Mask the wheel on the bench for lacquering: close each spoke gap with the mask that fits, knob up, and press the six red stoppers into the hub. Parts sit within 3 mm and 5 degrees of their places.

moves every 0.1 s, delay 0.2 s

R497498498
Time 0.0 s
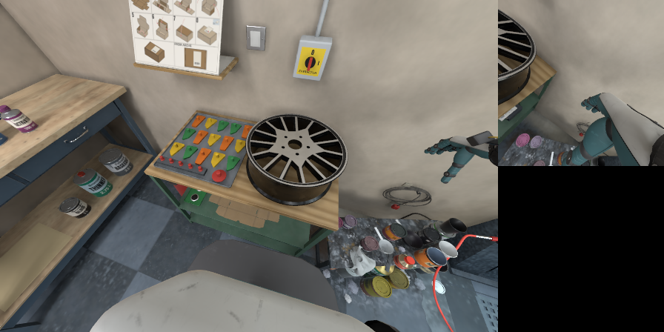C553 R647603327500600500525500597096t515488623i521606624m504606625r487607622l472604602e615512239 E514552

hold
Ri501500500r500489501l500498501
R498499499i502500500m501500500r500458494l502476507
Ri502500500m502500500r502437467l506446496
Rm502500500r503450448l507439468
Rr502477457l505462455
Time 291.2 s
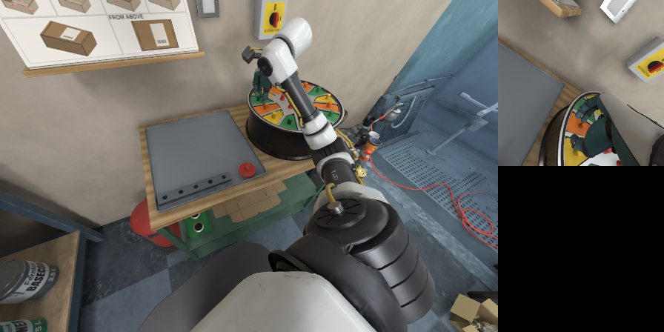C553 R511582382501600501466500594031t515524624i524570625m507569625r490540566l479539559e567589320 E460549

R487546454499504500500
R491548458499506500500
R494547462499508500500
R497544465500510500500
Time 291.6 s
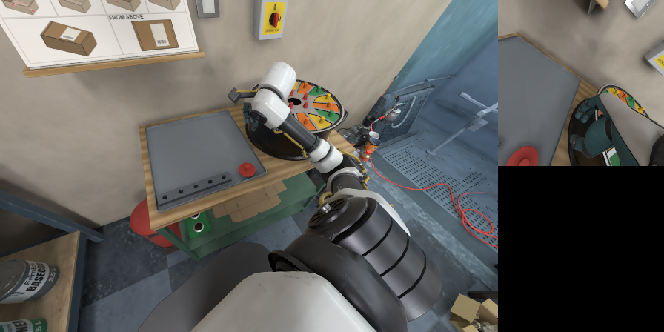C553 R505600364500600500469500595031t515524624i524570625m507569625r490540566l479539559e570602308 E460549

R498538470500511500500
R499533474500511499500
R499526479500510499500
R499518484500508499500
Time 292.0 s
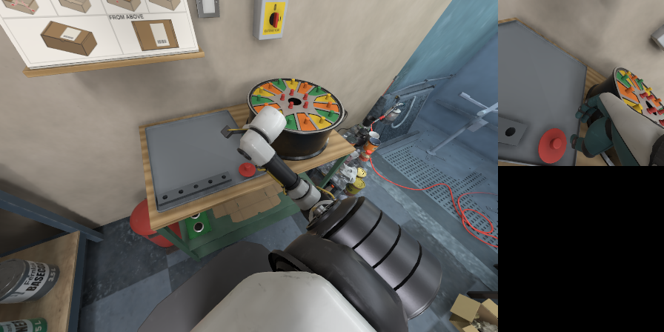C553 R505615353499600500480500598031t515524624i524570625m507569625r490540566l479539559e558619292 E460549

R499510491500506500500
hold
hold
hold
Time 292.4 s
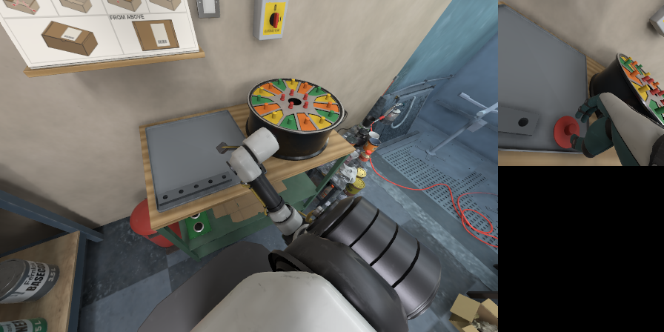C553 R505624347500600500492500600031t515524624i524570625m507569625r490540566l479539559e546629277 E460549

hold
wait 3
R499499500
hold
hold
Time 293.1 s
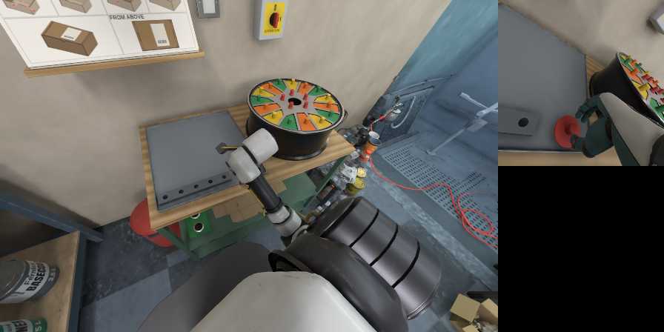C553 R505624347500600500492500600031t515524624i524570625m507569625r490540566l479539559e545629277 E460549

hold
R498507498t500504501i500495500m500495500
R498515498
R499519498t500504500i500494500m500495500
R499516499t500505500i500494500m500495500
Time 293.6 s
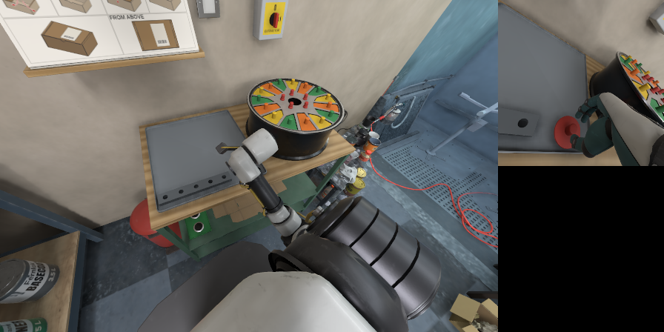C553 R504626347500600500492500600026t515526624i524567626m507567625r490540566l479539559e545629275 E460549

R499510499t500505500i500494500m500495500
R499504499i500494500m500495500
R499500499500500499500t500502499i500499499m500499499
Rt500507498i499498499m500497499l500500499
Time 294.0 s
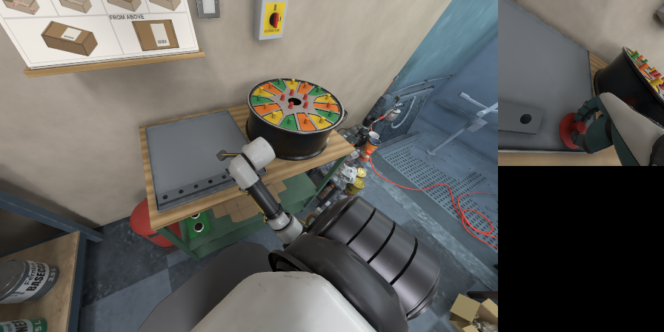C553 R504631347500600500492500600017t515530625i524561626m507562626r490540566l479539559e547630271 E460549

Rt501512496i499496498m499495497r500500497l500500497
Rt501514496i499494498m499493497
Rr500500497
R500499499r500500497l501501498
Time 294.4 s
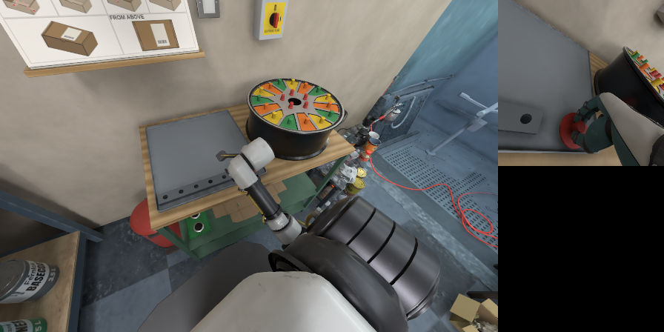C553 R504632347501600500492500600015t516531624i524560625m506561625r490540564l479540558e546630271 E460549

Rl501501498
Rr500500497l501501498
Rr500500497l500500498
R499493499
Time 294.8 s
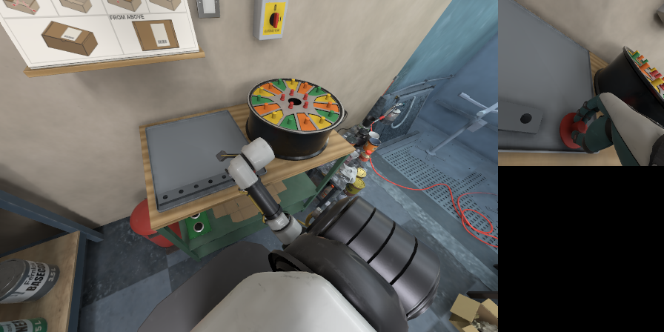C553 R504632347501600500492500600014t516531624i524560625m506561625r490540561l479540555e546630271 E460549

R499484499i498494498r500501498l500500498
R499473501500498500500
R500466505500495500500
R499463512500491500500r499501499l500501499
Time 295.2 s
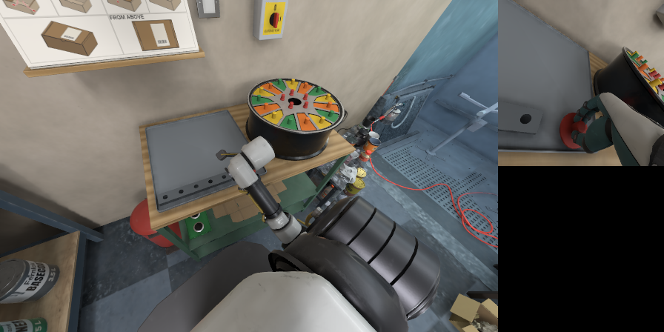C553 R504630347501600500492500600014t516531624i524560625m506561625r490540558l479540553e545630273 E460549

R497460519500488500500
R496457523500486500500
R496452525500486500500t500513496r500501499
R497448526500488501500
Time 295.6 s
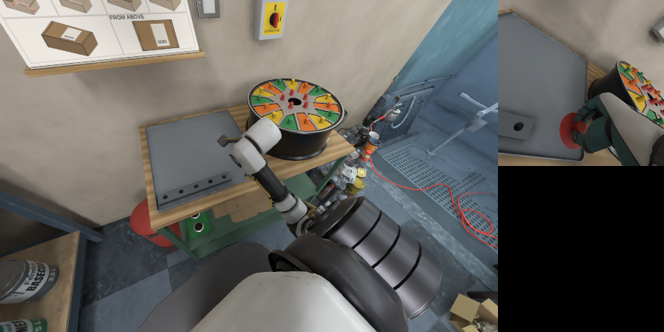C553 R504616351501600500481500598014t516531624i523560625m506561625r490541557l478541552e552623289 E460549

R498444527500490501500
R502442530500493501500
R507442533
R515447537
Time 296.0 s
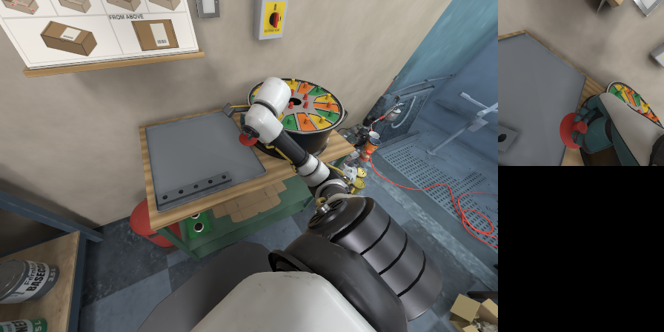C553 R504598361501600500465501594014t515531624i523560625m506561625r490542556l478542551e566602311 E460549

R523454540501501500500
R532463543501504500500
R539472544501507500500
R545484544500509500500
